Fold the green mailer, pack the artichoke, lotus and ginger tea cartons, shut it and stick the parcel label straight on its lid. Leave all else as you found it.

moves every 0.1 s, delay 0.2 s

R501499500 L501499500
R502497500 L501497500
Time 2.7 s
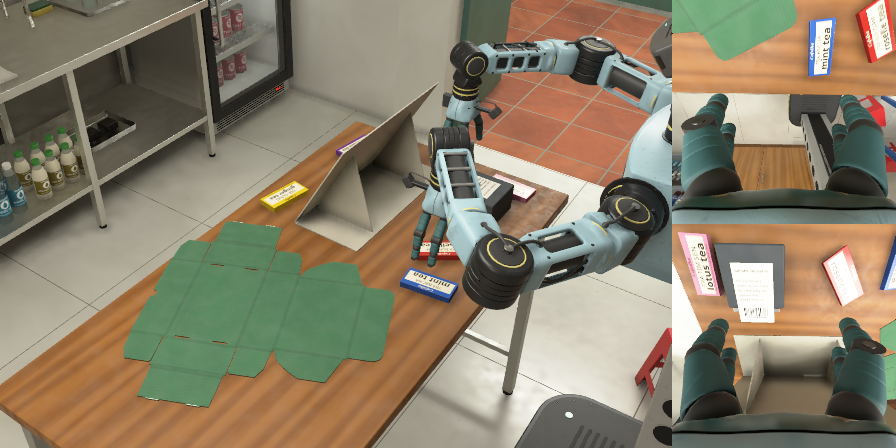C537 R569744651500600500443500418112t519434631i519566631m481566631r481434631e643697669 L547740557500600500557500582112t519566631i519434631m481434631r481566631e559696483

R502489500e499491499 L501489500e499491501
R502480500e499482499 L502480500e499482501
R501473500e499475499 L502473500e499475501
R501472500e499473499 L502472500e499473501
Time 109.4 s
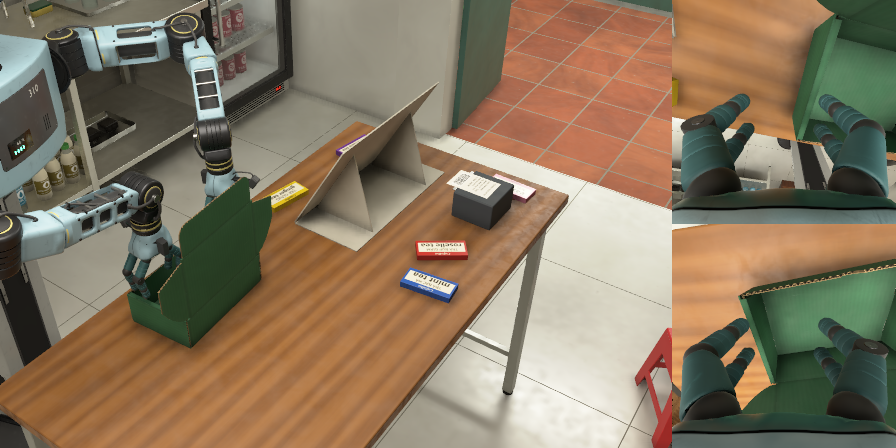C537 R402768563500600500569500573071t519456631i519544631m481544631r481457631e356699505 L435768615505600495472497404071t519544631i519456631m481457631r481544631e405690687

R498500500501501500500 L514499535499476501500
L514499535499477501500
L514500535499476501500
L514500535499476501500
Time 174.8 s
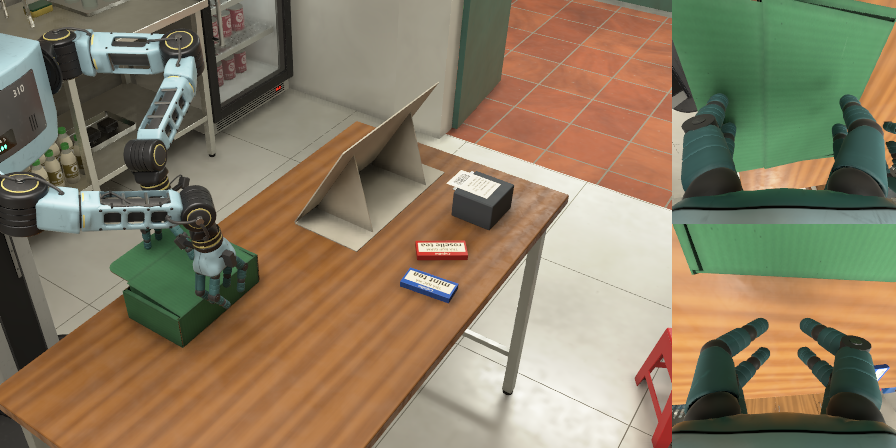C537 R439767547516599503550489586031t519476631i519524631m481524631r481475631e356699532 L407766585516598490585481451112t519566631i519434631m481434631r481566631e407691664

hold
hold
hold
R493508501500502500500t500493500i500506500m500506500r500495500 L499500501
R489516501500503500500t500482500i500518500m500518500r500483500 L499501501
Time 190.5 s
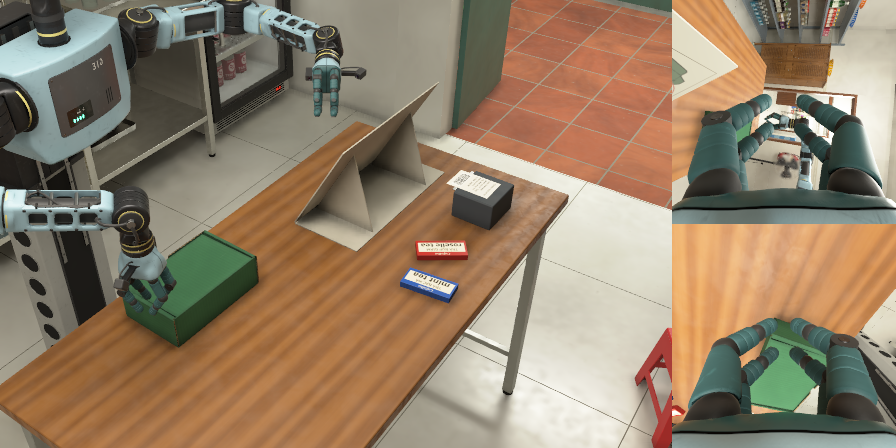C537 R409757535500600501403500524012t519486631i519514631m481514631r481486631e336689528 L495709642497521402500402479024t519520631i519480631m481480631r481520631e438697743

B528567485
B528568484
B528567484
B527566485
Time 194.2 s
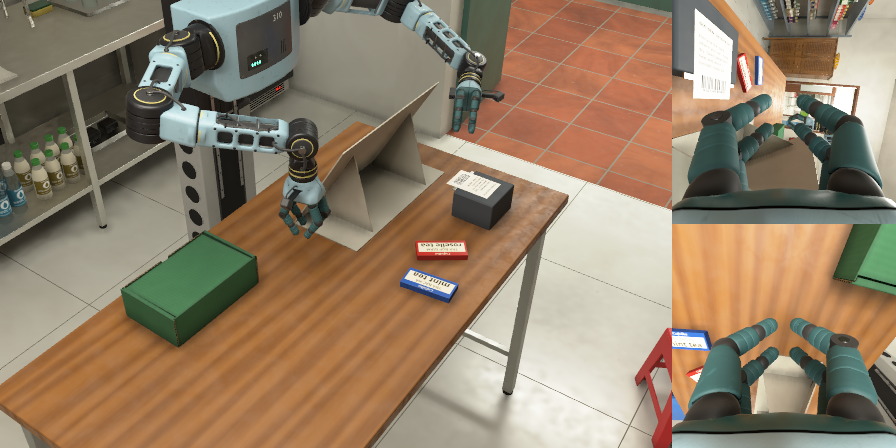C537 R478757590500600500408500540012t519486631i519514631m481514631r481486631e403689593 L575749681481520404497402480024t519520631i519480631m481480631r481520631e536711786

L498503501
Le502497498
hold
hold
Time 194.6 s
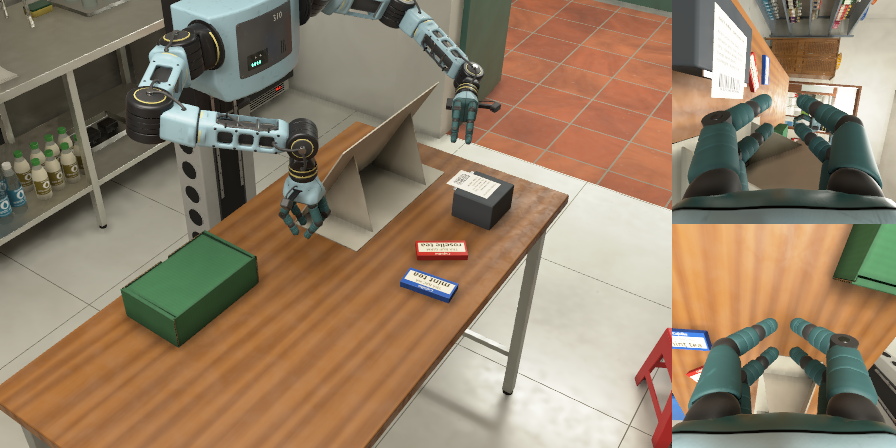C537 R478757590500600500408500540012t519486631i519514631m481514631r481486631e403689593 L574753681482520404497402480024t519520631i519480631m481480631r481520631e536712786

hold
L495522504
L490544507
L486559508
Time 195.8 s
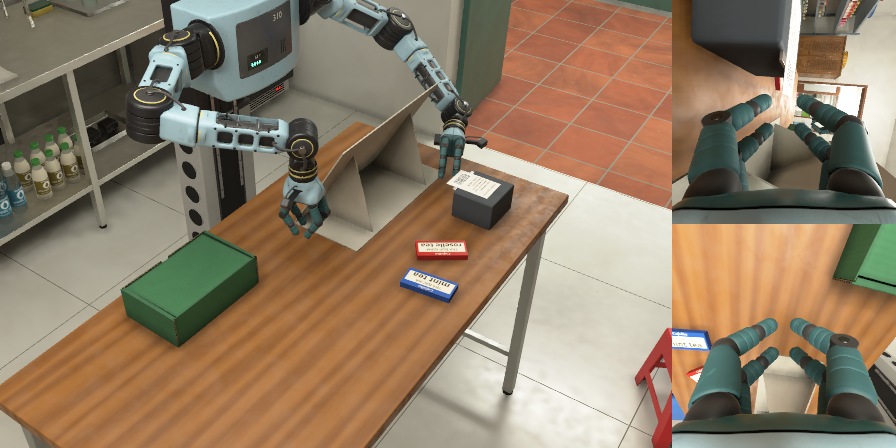C537 R478757590500600500408500540012t519486631i519514631m481514631r481486631e403689593 L567778674481520404497402480024t519520631i519480631m481480631r481520631e534726775

hold
hold
hold
L501499501t500496500i500505500m500504500r500494500
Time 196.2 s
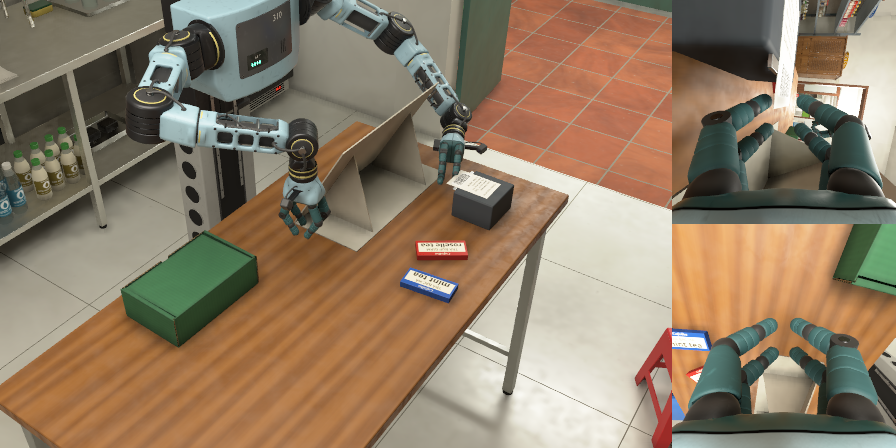C537 R478757590500600500408500540012t519486631i519514631m481514631r481486631e403689593 L567778670482521404497402480024t519520631i519480631m481480631r481520631e534726773

L503499500
L503499500t500496500i500505500m500504500r500494500
Lt500495500i500505500m500504500r500494500
Li500505500m500504500r500494500
Lt500495500i500505500m500504500r500494499
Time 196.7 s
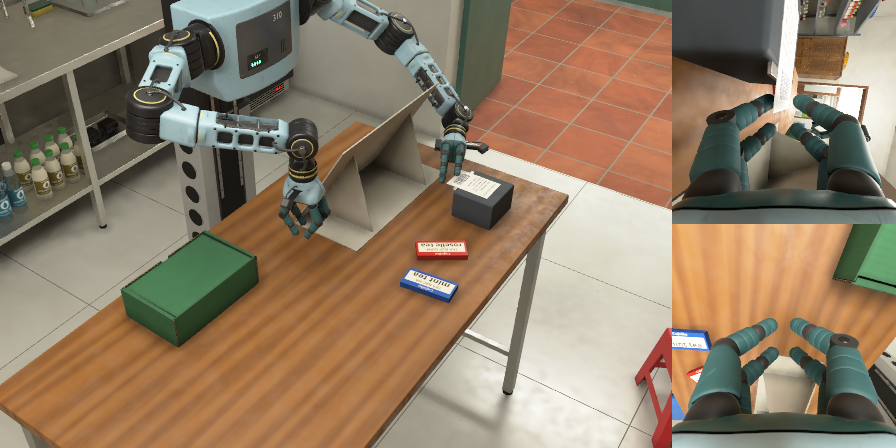C537 R478757590500600500408500540012t519486631i519514631m481514631r481486631e403689593 L568778670482521404497402480014t519516631i519485631m481484631r481514631e534726772

Lt500495500i500505500m500504500r500494499
Lt500495500i500505500m500504500r500494500
Lt500495500i500505500m500504500
L499497501t500495500i500505500m500504500
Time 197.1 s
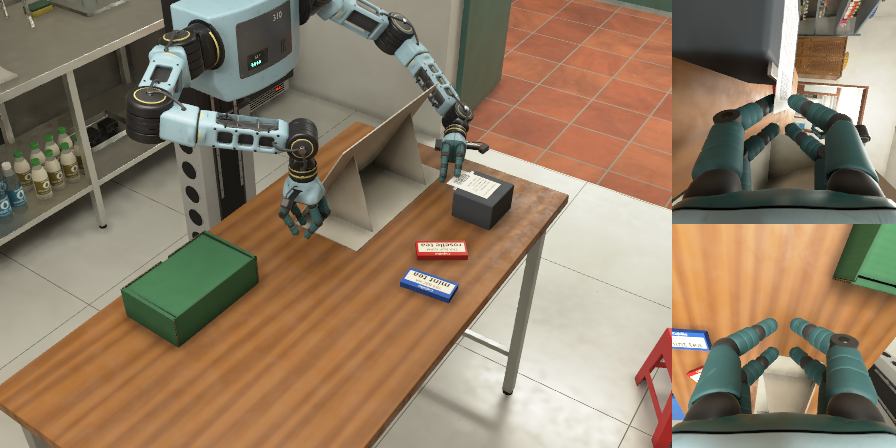C537 R478757590500600500408500540012t519486631i519514631m481514631r481486631e403689593 L568778670482521404497402480003t519510631i519491631m481489631r481507631e534726772

L499487501t500496500m500504500e504491505
L500474500t500501500i500500499m500505500e506484510
L501463500t500499499i500503499m500501500r500498499
L502456499t500494497i500511495m500507496r500490495
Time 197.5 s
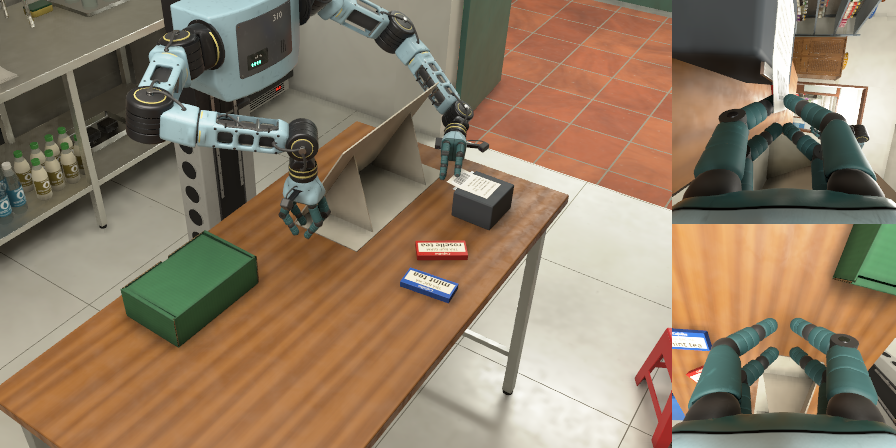C537 R479757590500600501408500540012t519486631i519514631m481514631r481486631e403689593 L568774670482521404497402479000t519507632i519492632m481492631r481506632e535724774

L504450498t500488495i500518491m500514492r500483491
L506445496t500487494i500520489m500519490r500480489
L507441495
L507438495t500488494
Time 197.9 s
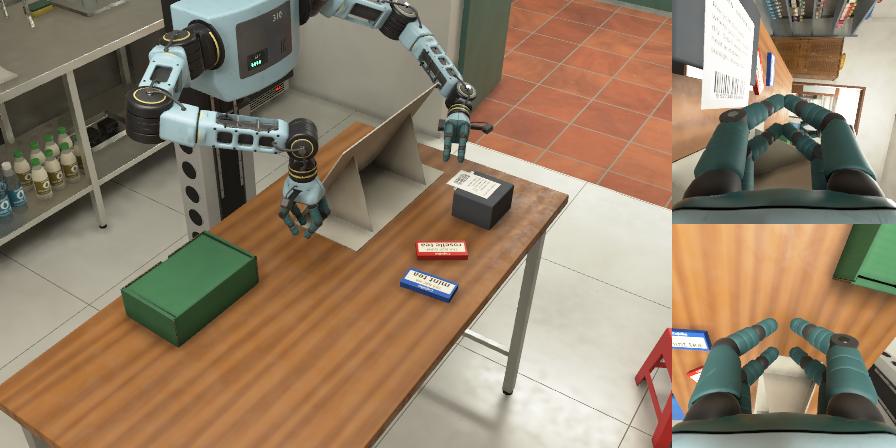C537 R478757590500600500408500540012t519486631i519514631m481514631r481486631e403689593 L569758669482521404497402479000t519505631i519494631m481493630r481504631e538716779

L506435495
L506433496e507471503
L506432496t500491495i500515492m500514493r500486492
L507431496t500498499i500505498m500503498r500496498
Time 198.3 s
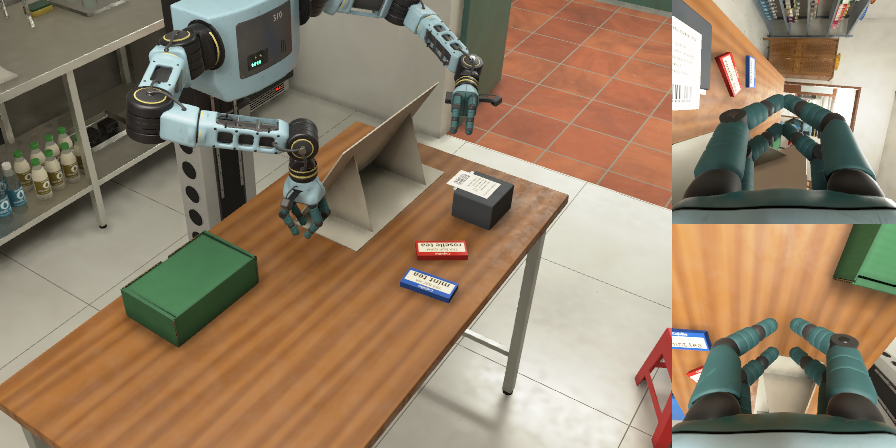C537 R478757590500600500408500540012t519486631i519514631m481514631r481486631e403689593 L572736667482521404497402479000t519505630i519494631m481493630r481503631e540706782

L507431496t500499499i500504498m500502498r500497498
L506435496t500499499i500503498r500497498
L504453497
L502474498m500503499
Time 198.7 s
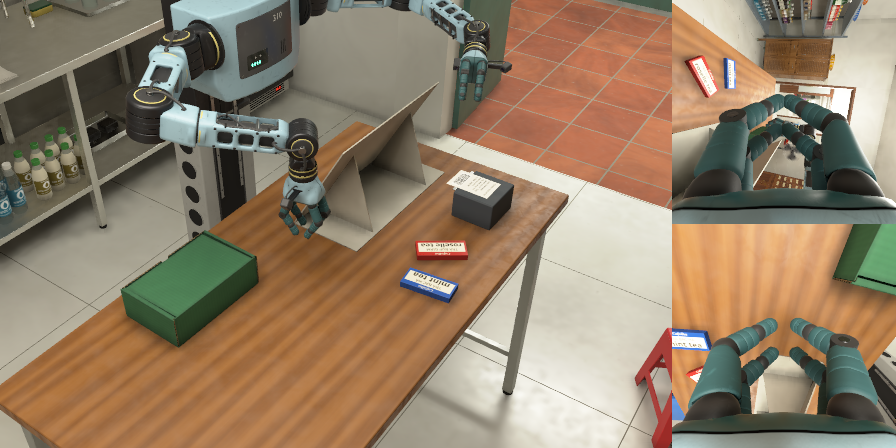C537 R478757590500600500408500540012t519486631i519514631m481514631r481486631e403689593 L575712665482521404497402479000t519507631i519494631m481491630r481504631e541697782

L500490500
hold
hold
hold
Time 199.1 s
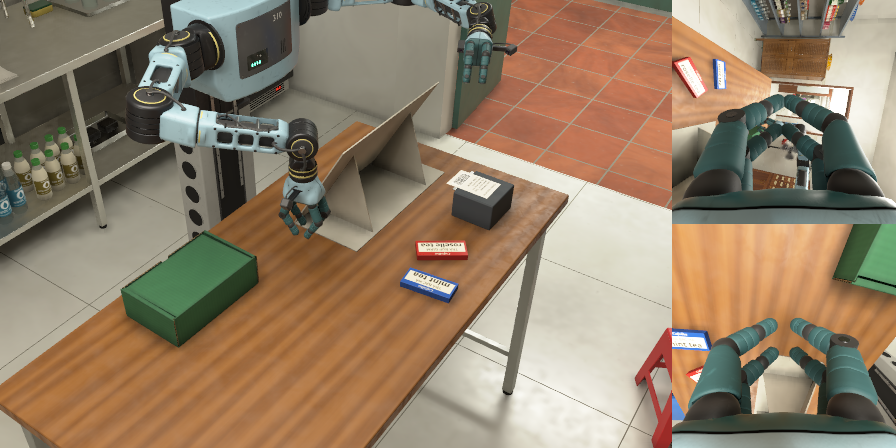C537 R478757590500600500408500540012t519486631i519514631m481514631r481486631e403689593 L576705665482521404497402479000t519507630i519494631m481491630r481504630e542695781

hold
L500522507t500500499i500502499m500502499r500499499
L501544515t500506500i500495500m500496500r500506500
L502561520t500512501i500488501m500490501r500514501
L502564522t500513501i500486501m500489501r500515501
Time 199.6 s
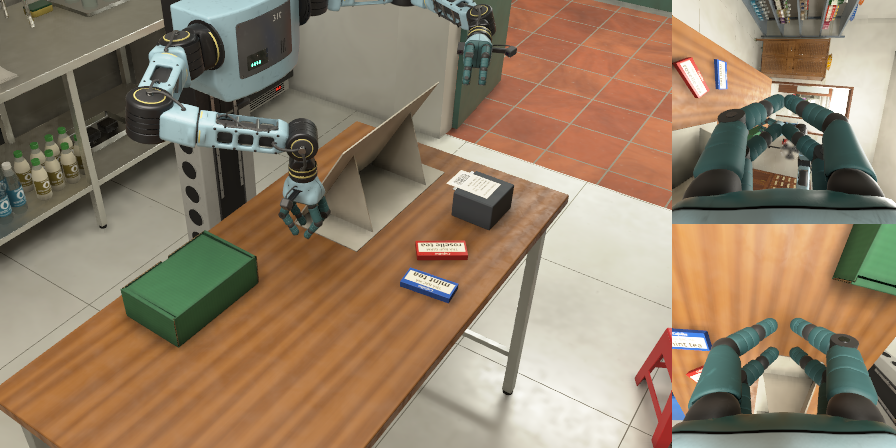C537 R478757590500600501408500540012t519486631i519514631m481514631r481486631e403689593 L576712667482521404497402480000t519508630i519493630m481491630r481505630e541698782

L502565522e495517504
L502565522t500504500e496519500
L500565521i500498500r500502500e495520499
L497565519500499500500t500499500
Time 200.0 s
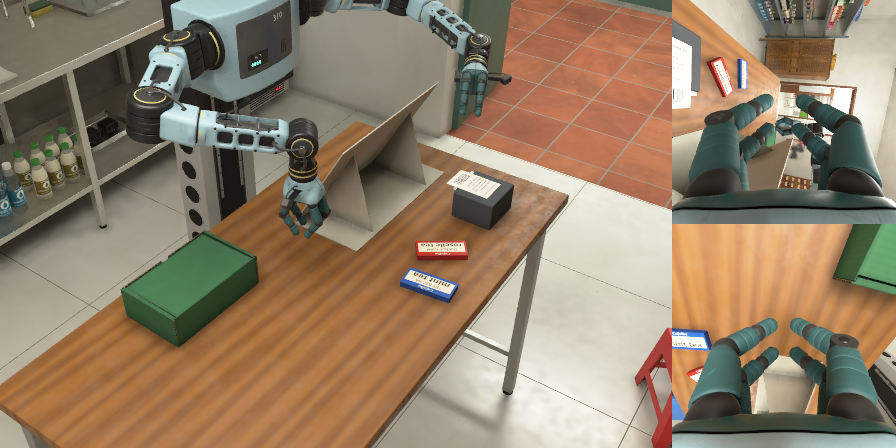C537 R478757590500600500408500540012t519486631i519514631m481514631r481486631e402689593 L577735674482520404497402480024t519521631i519480631m481480631r481519631e539705784

L493565517i500501500m500501500
L490565515m500501500
L487563513t500499500r500499500
L485560509
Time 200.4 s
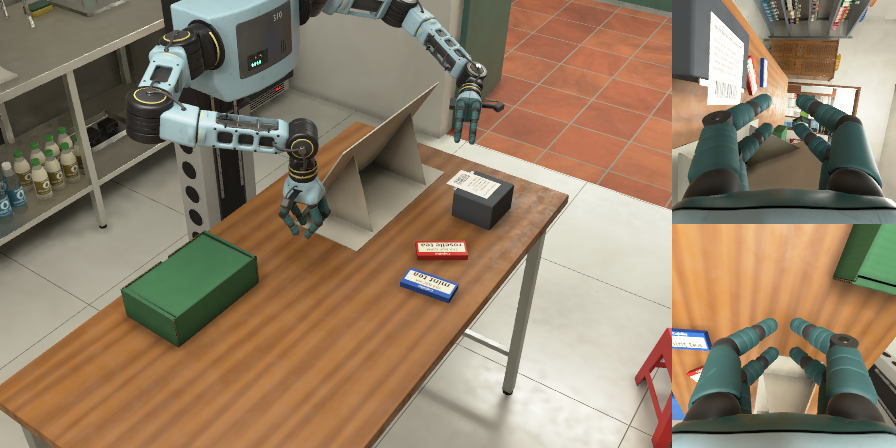C537 R478757590500600500408500540012t519486631i519514631m481514631r481486631e403689593 L576758681482520404497402480023t519520631i519480631m481480631r481520631e537713783

L485548501
L487535492
L490519482
L492508475
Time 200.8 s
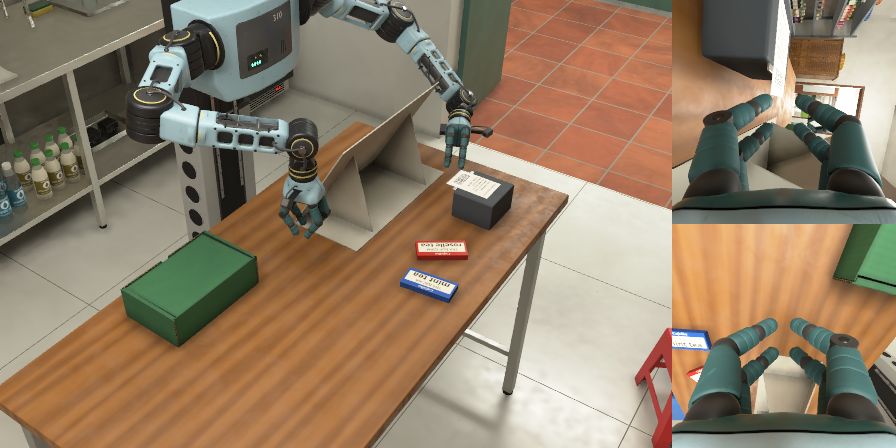C537 R478757590500600500408500540012t519486631i519514631m481514631r481486631e403689593 L571776682482520404497402480022t519519631i519480631m481481631r481519631e534722779

L493501471e505503481
L494499472e505502482
L496498480
hold
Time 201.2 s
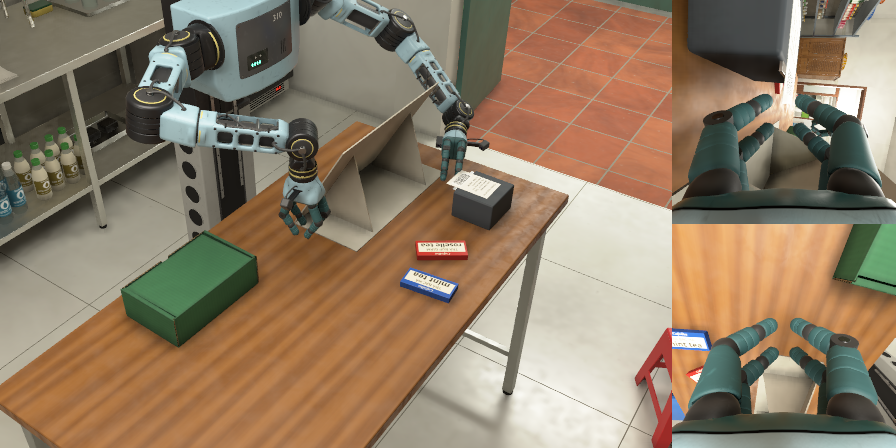C537 R478757590500600500408500540012t519486631i519514631m481514631r481486631e403689593 L569778672482520404497402480022t519519631i519480631m481481631r481519631e535725773

hold
hold
hold
Lt500495500i500506500m500505500r500494500
L499500500
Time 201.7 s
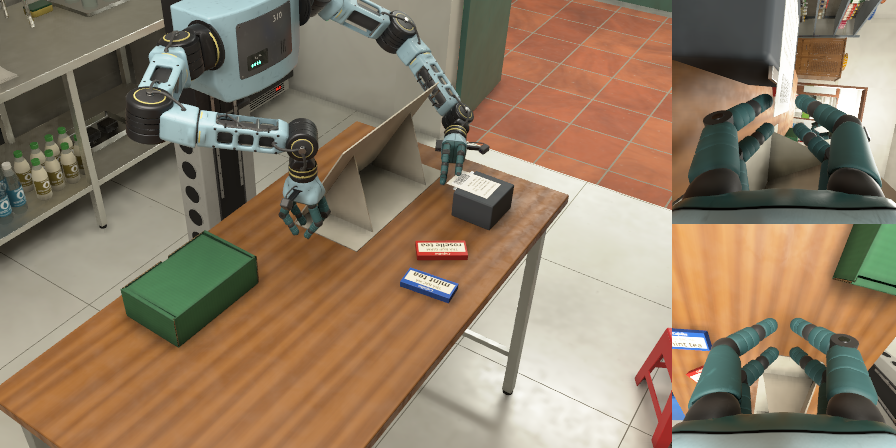C537 R478757590500600500408500540012t519486631i519514631m481514631r481486631e402689593 L568778669482520404497402480022t519519631i519480631m481481631r481519631e536725771

Lt500495500i500506500m500505500r500494500
Lt500495500i500506500m500506500r500494500
Lt500495500i500506500m500505500r500494500
L499499501t500495500i500506500m500505500r500494500
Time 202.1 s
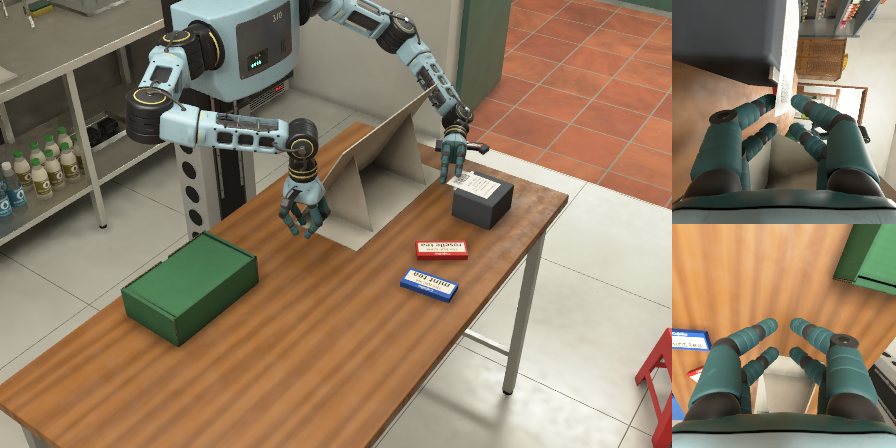C537 R478757590500600500408500540012t519486631i519514631m481514631r481486631e403689593 L568778669483520404497402480010t519513631i519487631m481486631r481513631e536725771

Lt500495500i500506500m500506500r500494500
Lt500495500i500506500m500505500r500495500
Lt500497500m500505500
Lt500495497i500509495m500508495r500491495
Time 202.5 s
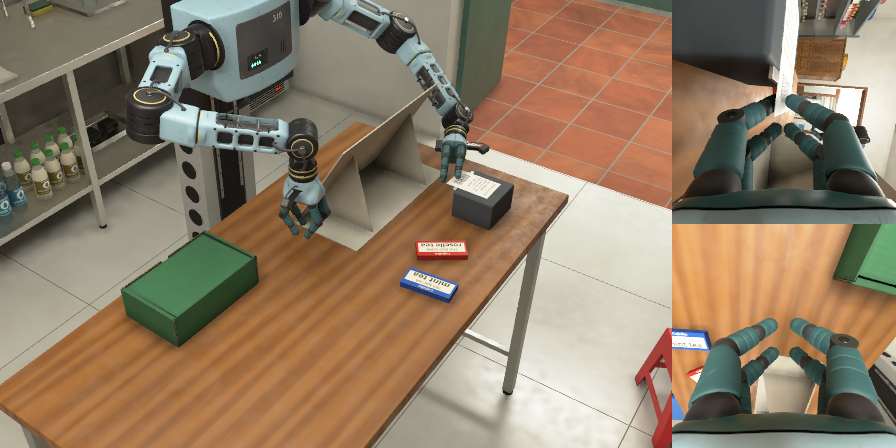C537 R478757590500600500408500540012t519486631i519514631m481514631r481486631e403689593 L568778669483520404497402480000t519508631i519493632m481492632r481506632e536725771

Lt500487493i500520488m500519489r500480488
Lt500481488i500530479m500528480r500471479
Lt500481489m500528481
Lt500481489i500529480m500528481r500472480
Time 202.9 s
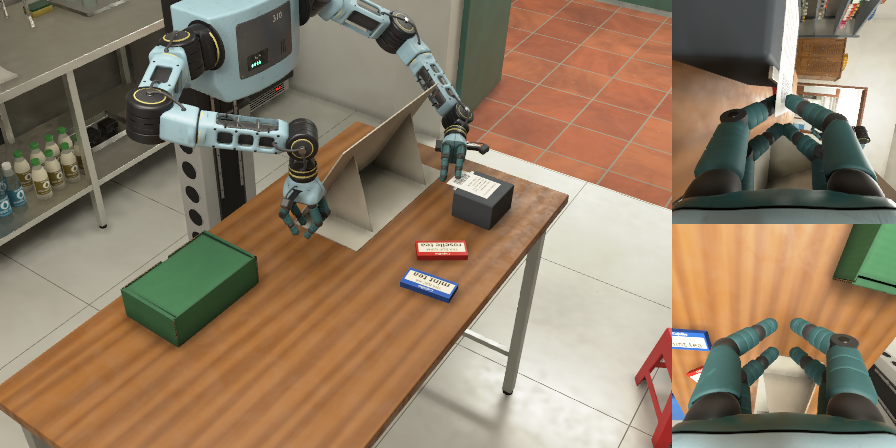C537 R478757590500600501408500540012t519486631i519514631m481514631r481486631e403689593 L568778669482520404497402480000t519507630i519495631m481494630r481504630e536725771

L499496501r500472481
L499489502
L499480502
L499472502t500482490
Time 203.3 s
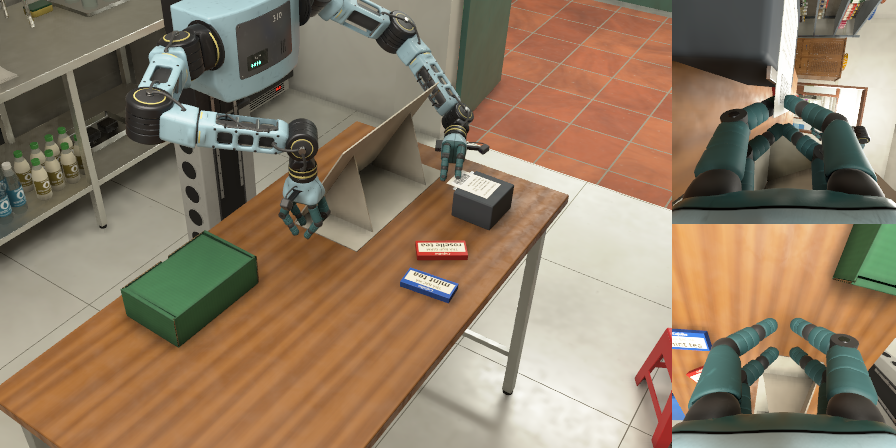C537 R478757590500600501408500540012t519486631i519514631m481514631r481486631e402689593 L568777669483520404497402480000t519506630i519495631m481494630r481504630e536724772

L498467502
L498467502
L498474502
hold
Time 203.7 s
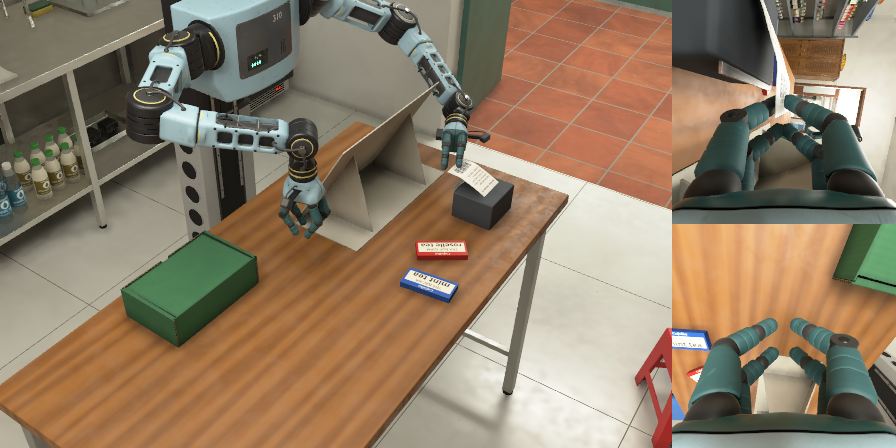C537 R478757590500600500408500540012t519486631i519514631m481514631r481486631e403689593 L568767670483521404497402479000t519506630i519495631m481494630r481504630e537719777

hold
L499498500
hold
hold
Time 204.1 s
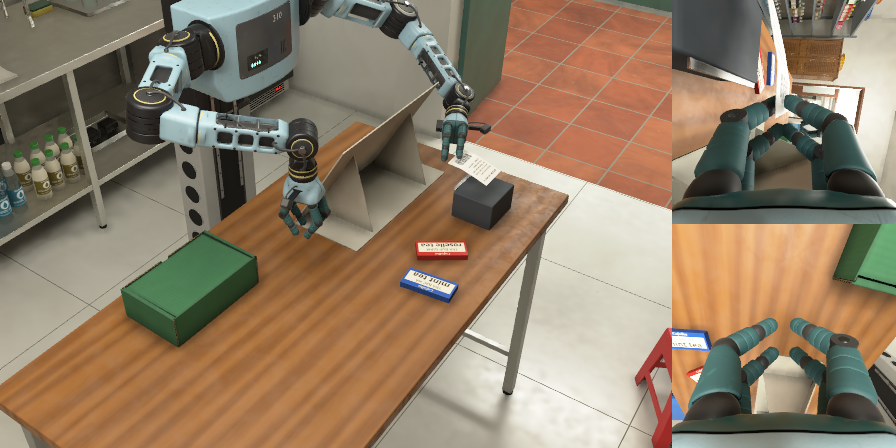C537 R478757590500600500408500540012t519486631i519514631m481514631r481486631e403689593 L568763670483521404497402480000t519506630i519495631m481494630r481504630e537717779

hold
L504476497
L508454494
L510436493
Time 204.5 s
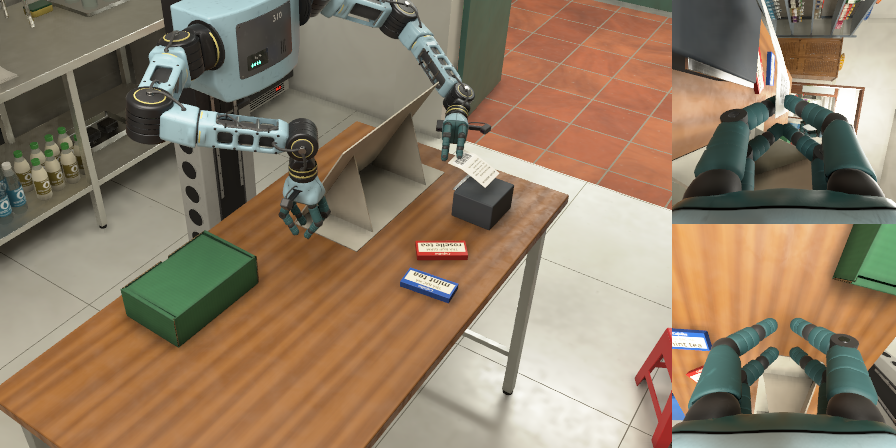C537 R478757590500600500408500540012t519486631i519514631m481514631r481486631e403689593 L568761670483520404497402480000t519506630i519495631m481494630r481504630e537717779

L509432494
L508431495e506470505
L506431496e506470503
L506431496
